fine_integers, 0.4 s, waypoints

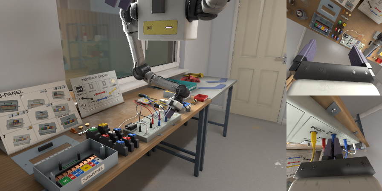R 57 52 868, 48 -32 -82, 54 84 -1, 5. L 468 40 1446, 12 -43 -89, -96 -27 0, 94. Base. Camera 1057 553 1336, -79 -54 -29, -56 83 0
5743,5201,86786,7085,24414,-2371,512,46789,3978,144607,22343,-17015,5275,9400,0,0,0

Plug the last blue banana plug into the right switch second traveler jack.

5716,5061,86786,7087,24415,-2368,1911,46756,3974,144657,22344,-17006,5270,9400,-18,1,0
